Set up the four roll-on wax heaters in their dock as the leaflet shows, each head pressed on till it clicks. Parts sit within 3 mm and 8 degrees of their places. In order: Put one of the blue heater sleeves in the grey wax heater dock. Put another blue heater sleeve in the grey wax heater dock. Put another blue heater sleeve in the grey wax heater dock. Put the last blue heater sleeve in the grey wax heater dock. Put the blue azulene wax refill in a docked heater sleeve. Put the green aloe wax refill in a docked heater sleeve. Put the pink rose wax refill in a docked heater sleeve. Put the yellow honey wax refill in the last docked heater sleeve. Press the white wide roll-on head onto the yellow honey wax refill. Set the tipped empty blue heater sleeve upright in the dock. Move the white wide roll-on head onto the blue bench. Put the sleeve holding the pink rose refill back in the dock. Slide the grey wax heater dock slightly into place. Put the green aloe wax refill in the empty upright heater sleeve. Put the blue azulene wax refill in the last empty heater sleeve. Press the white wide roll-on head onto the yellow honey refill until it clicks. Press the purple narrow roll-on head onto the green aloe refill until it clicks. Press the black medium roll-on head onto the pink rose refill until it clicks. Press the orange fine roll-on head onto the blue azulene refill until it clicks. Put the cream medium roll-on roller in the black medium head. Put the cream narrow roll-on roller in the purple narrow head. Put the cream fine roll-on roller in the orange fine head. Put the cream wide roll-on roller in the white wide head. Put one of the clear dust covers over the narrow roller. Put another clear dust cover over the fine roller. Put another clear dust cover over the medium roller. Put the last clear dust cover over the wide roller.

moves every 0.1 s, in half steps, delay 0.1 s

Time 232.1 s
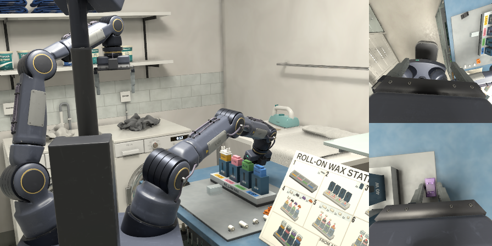C512 R569653685481590540590500544034e537576601 L438547613500600500599500511110e390518559

hold
R498496496498500500485
hold
R498498498
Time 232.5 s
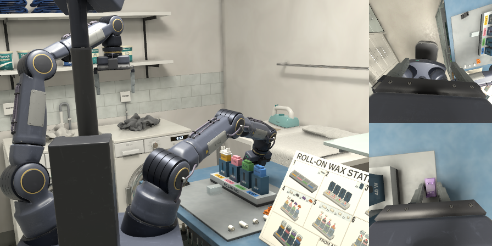C512 R569653685480590539590500544034e536577601 L438547613500600500599500511110e390518559

R498500498
hold
hold
R498500496502500500494
hold
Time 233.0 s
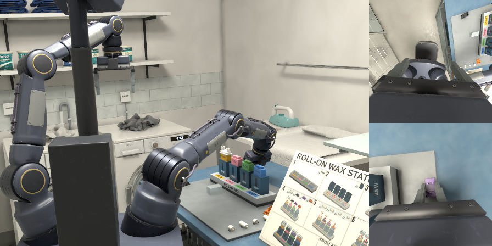C512 R569653685480590539590500544023e536577601 L438547613500600500599500511110e390518559

hold
R498490498e492500506
R498476498
R498448498
